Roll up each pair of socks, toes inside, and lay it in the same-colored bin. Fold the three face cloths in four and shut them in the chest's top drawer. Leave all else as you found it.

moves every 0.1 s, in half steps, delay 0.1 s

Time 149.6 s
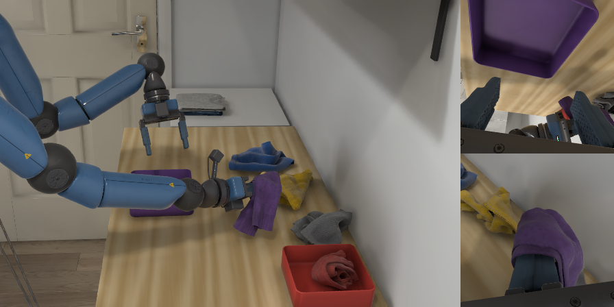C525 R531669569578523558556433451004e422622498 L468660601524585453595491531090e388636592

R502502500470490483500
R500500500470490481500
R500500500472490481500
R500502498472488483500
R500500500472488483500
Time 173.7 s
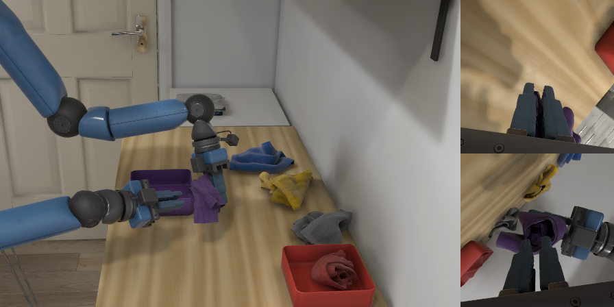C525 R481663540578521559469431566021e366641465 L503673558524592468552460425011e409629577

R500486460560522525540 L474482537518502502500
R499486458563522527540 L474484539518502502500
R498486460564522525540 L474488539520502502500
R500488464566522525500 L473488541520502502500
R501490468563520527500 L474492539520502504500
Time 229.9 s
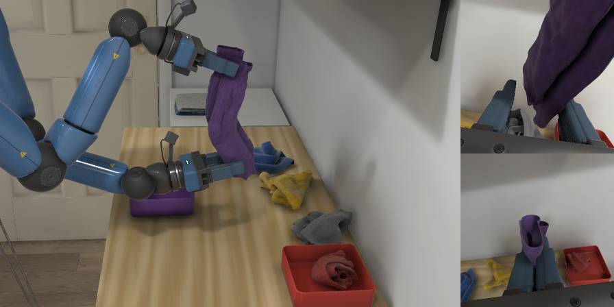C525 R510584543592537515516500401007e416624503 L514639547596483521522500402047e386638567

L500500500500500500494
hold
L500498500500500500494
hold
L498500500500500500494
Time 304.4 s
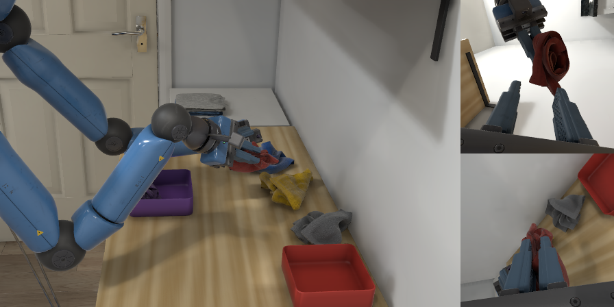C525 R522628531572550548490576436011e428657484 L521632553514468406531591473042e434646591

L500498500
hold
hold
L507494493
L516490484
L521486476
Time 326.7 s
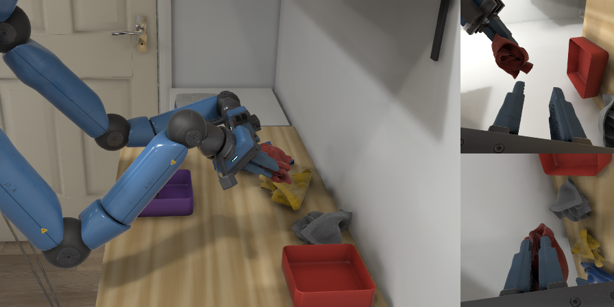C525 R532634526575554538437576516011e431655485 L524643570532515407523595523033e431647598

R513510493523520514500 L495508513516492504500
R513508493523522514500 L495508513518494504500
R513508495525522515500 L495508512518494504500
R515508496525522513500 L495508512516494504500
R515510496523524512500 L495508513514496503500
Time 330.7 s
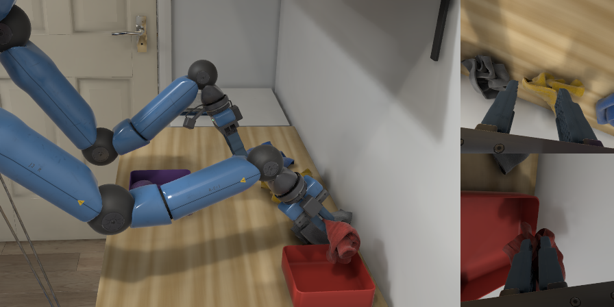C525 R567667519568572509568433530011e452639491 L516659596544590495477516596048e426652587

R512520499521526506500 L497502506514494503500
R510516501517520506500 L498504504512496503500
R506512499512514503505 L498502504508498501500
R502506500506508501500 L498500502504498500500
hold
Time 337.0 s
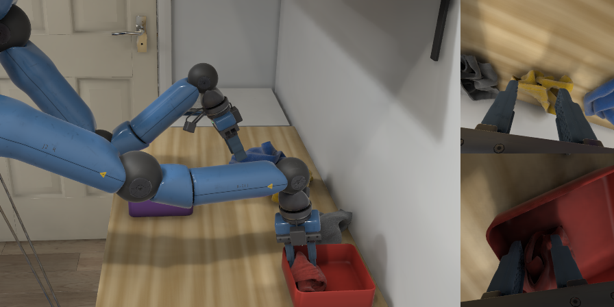C525 R552689517521598501597480490042e464623494 L515660597542591505473507596048e426652585

R510498505501500494506
R510498505501500492500
R506496505501500492500
R501490506
R499480506500500496500
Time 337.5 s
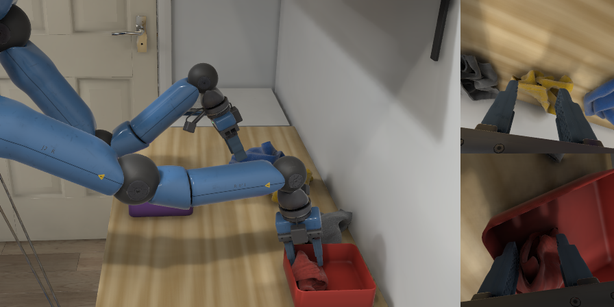C525 R554688519526597501596474490048e462625494 L515660597542591505473507596048e426652585

R497470508500500496500
R495466510500500496500
R495460510499500494500
R495458510499498494500
R491454511499496494500
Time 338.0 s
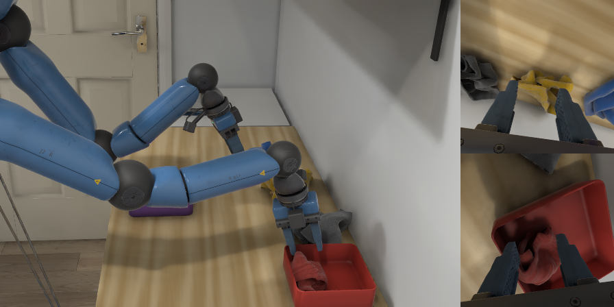C525 R553678521531595501595469491048e459629495 L515660597542591505473507596048e426652585

R491452511498496496500
R493460509498498496500
R493472505
R496488504
R500496502500498500500
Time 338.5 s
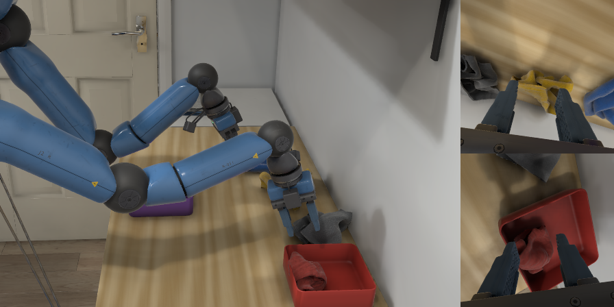C525 R551669523534594501594466493048e458631496 L515660597542591505473507596048e426652585

hold
hold
hold
R496496498498494500500 L507500495
R492492497494486499500 L513502489502500502500
R490490497492478499500 L522504484502498502500
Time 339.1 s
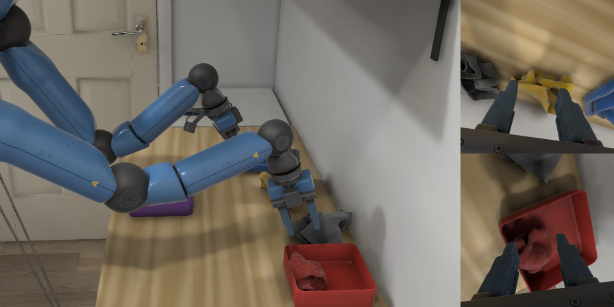C525 R550668523534594501594466497048e457631496 L516660596542591505473507596048e427652585

R488488497490472497500 L528508481502498500500
R488486495488470497500 L528510479502498500500
R487486495488470499500 L528508481502498502500
R486488497488470499500 L528508481502498502500
R488490497488470497497 L526510481504498502497
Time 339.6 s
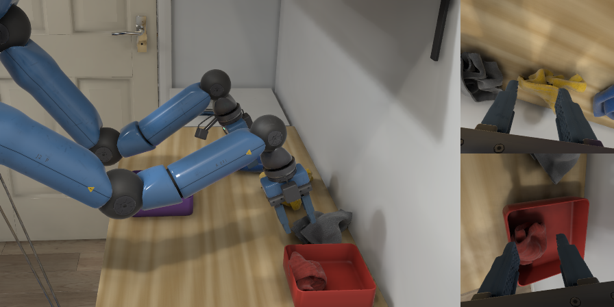C525 R547665522536593501590465526048e454635495 L524662591540591507471505596048e432648582

R486490497488470499500 L526512481504498500500
R487492495488470499500 L526512481502498500500
R486492497488470497500 L526510483502496502500
R486492497488470499500 L526512483
R486494497488470499500 L526512481502498500500
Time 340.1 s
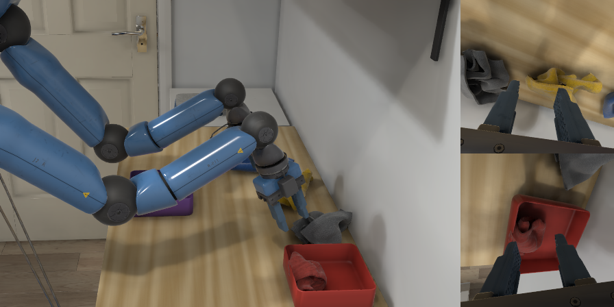C525 R544663521538593501577468555045e452638494 L532666586538592511469502595045e437644579

R488496497488470497500 L526514483502498500500
R486498497488470499500 L526512483502498500500
R486500497486470499497 L524514482502498502497
R486500497486470499500 L524514484
R486500497488470499500 L522516484
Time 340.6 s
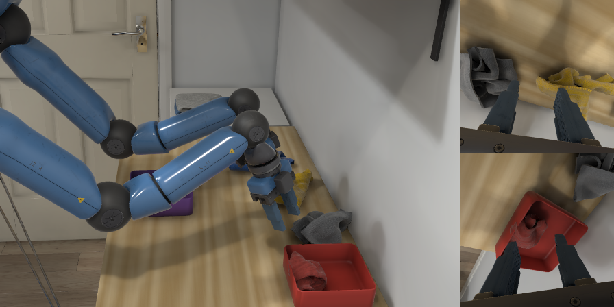C525 R540662520539592501559474576045e449640494 L538669581536592513467500594045e441641576

R487500495488470499500 L522516482498498500496
R487500495486470499500 L524518482
R486498497486470499500 L524518484
R484500496486470499500 L522518486500498500500
R484502496486470499500 L522520486
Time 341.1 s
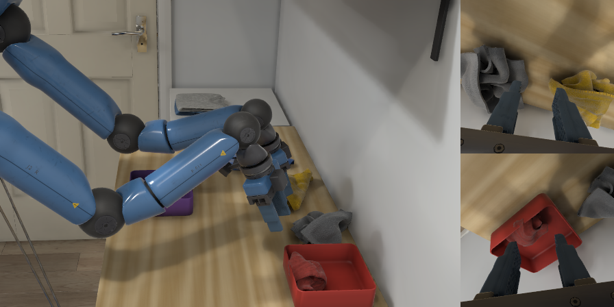C525 R536662519540591501531485594042e445644493 L546675577536593513466500594041e447635574

R486502497488472499500 L522522484500498500497
R486502497488472499500 L520522484
R486504497486472497500 L520520486
R488502499488476497497 L515516490
R490502499492482499497 L511512493
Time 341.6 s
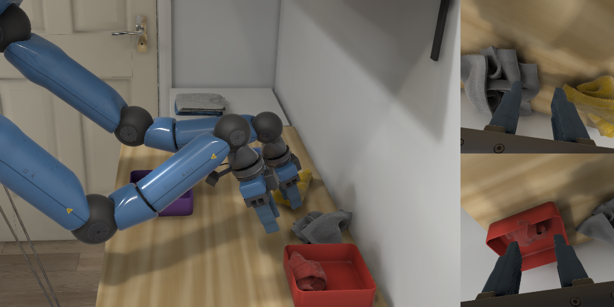C525 R533663518542591501506496600042e442647492 L551681573535593514464500593038e451630572

R496500500498492500497
R500500500500498500497
R500498500500500500497
L500500500
hold
hold
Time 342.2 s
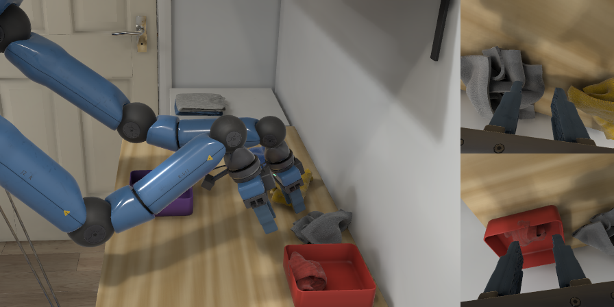C525 R532663518542591501498499600039e441648492 L553682572535593514465500594038e452628571

L503512508498498500500
L508526515496496498497
R500500500 L512534519494494495500
L514538522495494493500
L513534513495496493500
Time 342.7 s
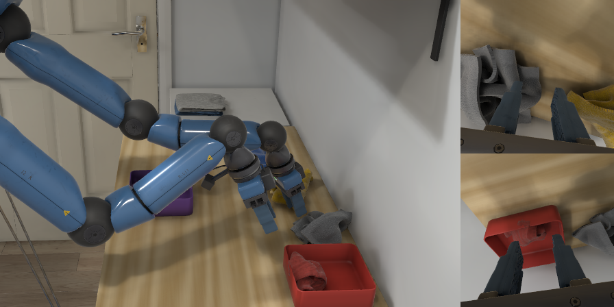C525 R532663518542591501498499600039e441647492 L555689575537592512461503592038e454626574

L510528505496496496500
L508522499498498498497
L507516495500500500497
L503510492500500500497
L499506492
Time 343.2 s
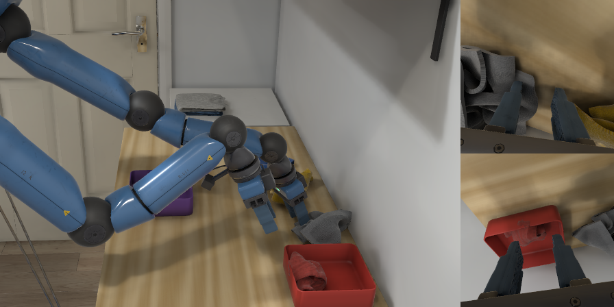C525 R532663518542591501498499600039e441647491 L557695576539591511460506591035e458619574

L498506496
L498506498
hold
hold
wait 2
L498506498500500500495
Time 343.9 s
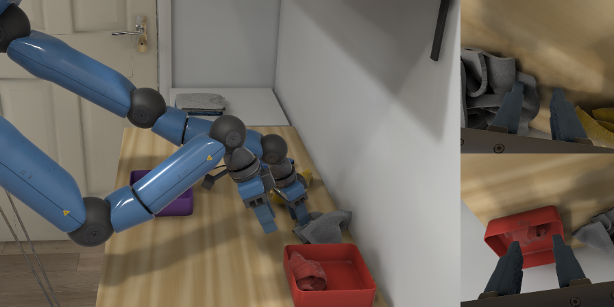C525 R532663518542591501498499600039e441648492 L557695575539591511459507591035e458619574

hold
L498504498
hold
hold
R500500500
L498504500502500502494
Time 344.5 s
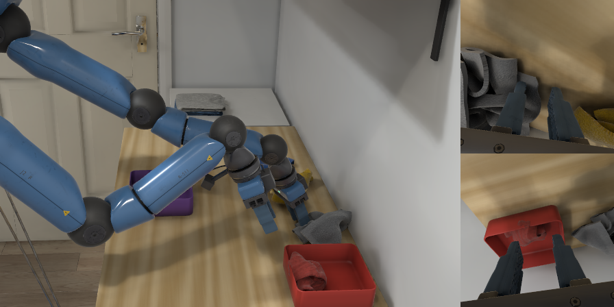C525 R532663518542591501498499600039e441648491 L558695575540591510459507591030e457620574

L498504498
L498504496500500502494
L500504496
L498504496500500500494
L498504496
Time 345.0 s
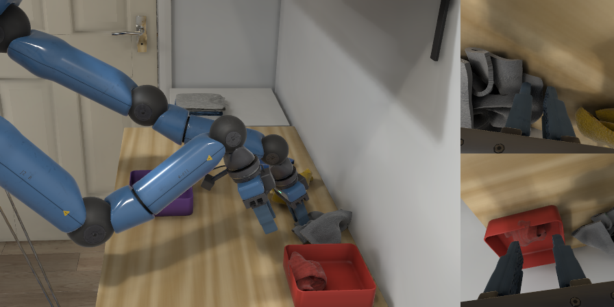C525 R532663518542591501498499600039e441648491 L558695574539591510459507591013e459617573

L498504496502500502495
L499504494
L500504496
L500504496
L499504494e498498498
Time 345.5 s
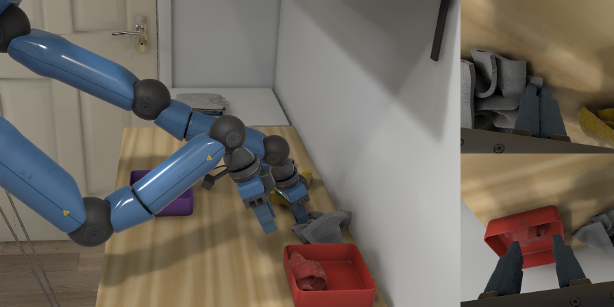C525 R531663518542591501498499600039e441648491 L558695573539591511459506591006e462611572

L499502494e496508498
Le498504500
hold
hold
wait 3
L496498500
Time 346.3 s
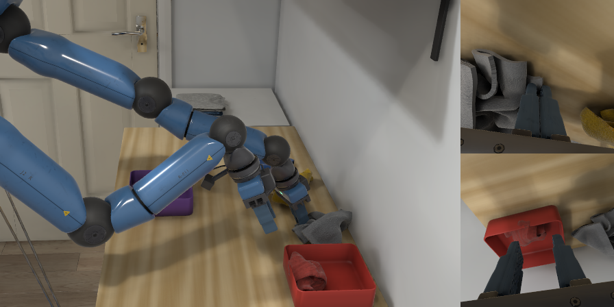C525 R532663518542591501498499600039e441648492 L558695572539591511459506591005e461612572

L488488503
L475478505500500500495
L465468508500502498500
L459462512500506498500
L455460511500508498500
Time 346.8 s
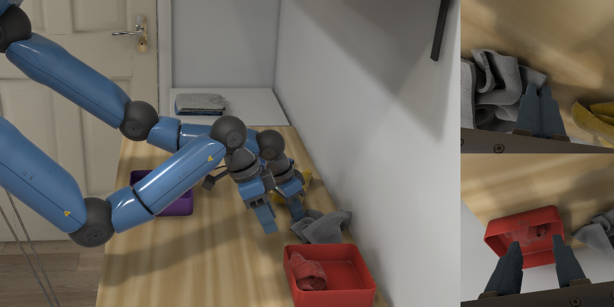C525 R532663518542591501498499600039e441648491 L553689574540591511460507592003e448633574

L452460513502510498500
L450462513502512498500
L448462515502510498500
L444460516502510498500
L440460518502512498500
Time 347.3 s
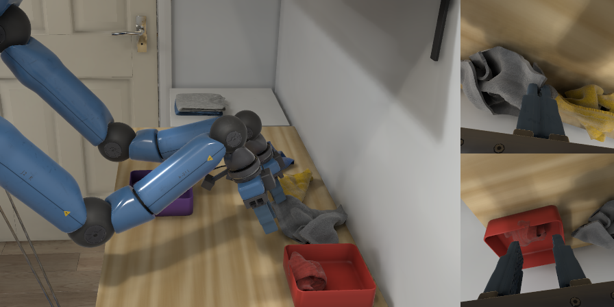C525 R532663518542591501498499600039e441648492 L541680577542590508468506595003e438644576

L436460517502512498500
L434458519502510498500
L434460519502510498500
L442466516502508498500
L457476511502506498500
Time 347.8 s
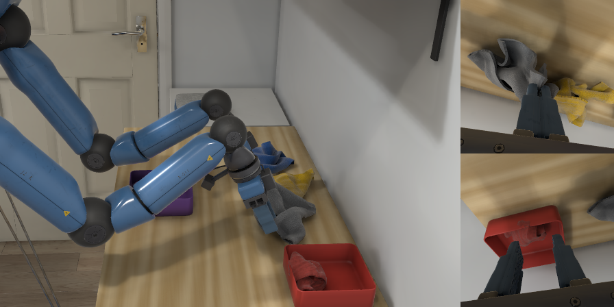C525 R532663518542591501498499600039e441648492 L524669582545589506478505597003e426653578

L475488505
hold
hold
L500498500
L500498500500502500500
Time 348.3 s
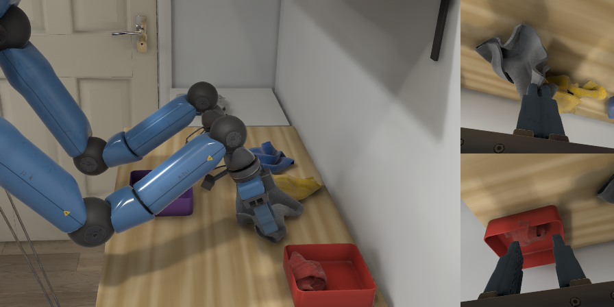C525 R532663518542591501498499600039e441648491 L518666583546588506480504598003e423655579

R497500506 L497500506
R490504519500498502500 L496502518500502500500
R482508536500496504503 L497504532502504502500
R476514556499496506500 L495506546502506504500
R475518566501496508500 L494506552502506504500
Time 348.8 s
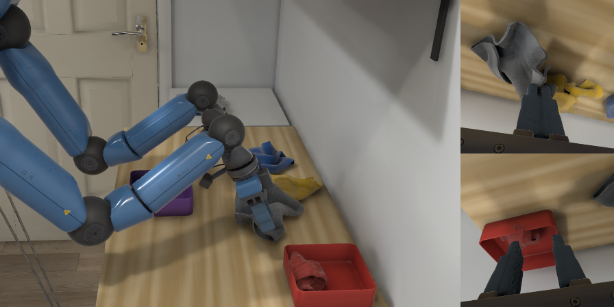C525 R530664522541591502496499600039e441648493 L518666587546589505482503598003e423655581

R474518570501494508500 L494508552502506502500
R474520570499494506500 L493510548502506502500
R477520568499496506500 L494510542502504502500
R479520568499498506500 L494510538502502502500
R480522570499498506500 L496512536502502502500
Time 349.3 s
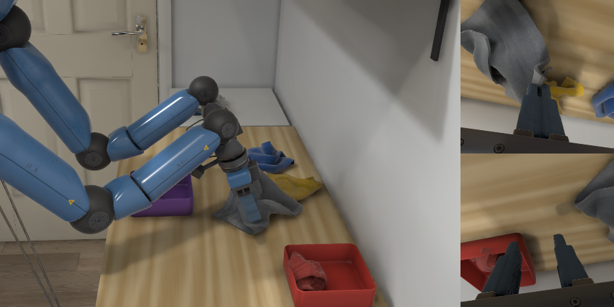C525 R522670543534594503492500600042e439645503 L516669602543590504487501599003e422655587

R480524570499496508500 L496512534502502504500
R483522569499496508500 L497512532
R483522563499498506500 L495512526502502502500
R487518551500498504500 L496510518502504502500
R492510533 L497506510
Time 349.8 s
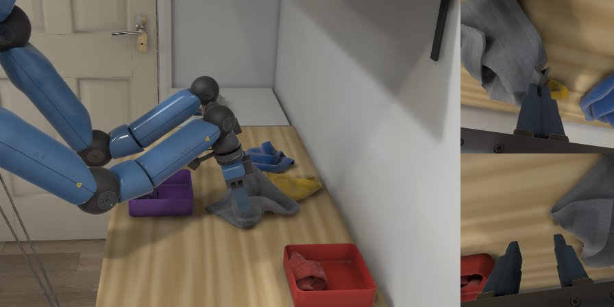C525 R518676560528596502490500599042e440640511 L515672610541591505489500599003e422654589

R497504514 L500502504
hold
L500498500
hold
hold
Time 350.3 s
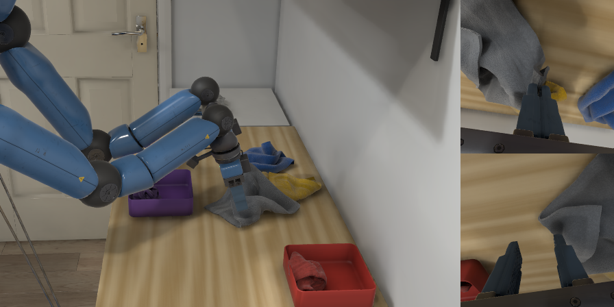C525 R517678564527596503489500599042e441638513 L515673611540591504490500599003e422654590

R493500507502506502500 L500500500494504499500
R487504513502514504500 L500500502486510497500
R478508522504522504500 L500500502481516494500
R471510529505528507497 L500500502477520493500
R468512535505530507500 L498498500475522493500
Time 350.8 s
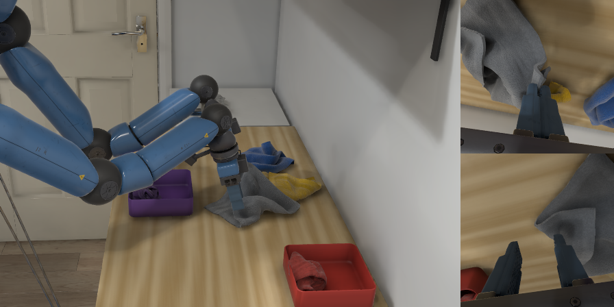C525 R513679568525597502502498600042e440637516 L515674611543590491499511599003e422654594

R466516537505530507500 L498498498475520493500
R466518539503530506500 L500498498483514494500
R465518543503528506500 L500498498490508497500
R465522545505526507500
R465524547506524505500
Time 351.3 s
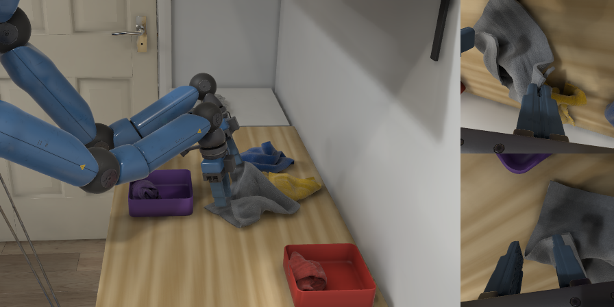C525 R504684579519598499530495595039e438633523 L515673611544585471513527596003e422653598

R472520539504518504500
R477516530502512504500
R488508515502508502500
R496502504
hold
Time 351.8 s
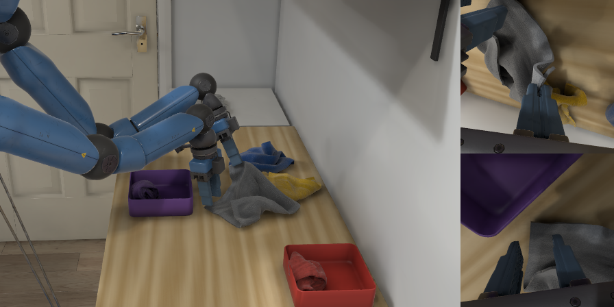C525 R498689587515599499543494590039e437630527 L515673611544585471513527596003e422653598

hold
hold
R500510498
R502520498500502498500
R502526496500504498500
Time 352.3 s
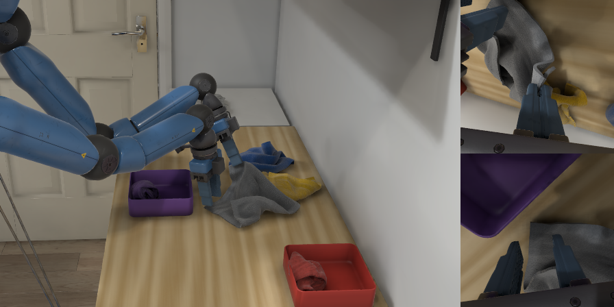C525 R498690587515599499543494590039e437630527 L515673611544585471513526596003e422653598

R502526496502504498500
R502522498
R500518500
R498510500
R498504500
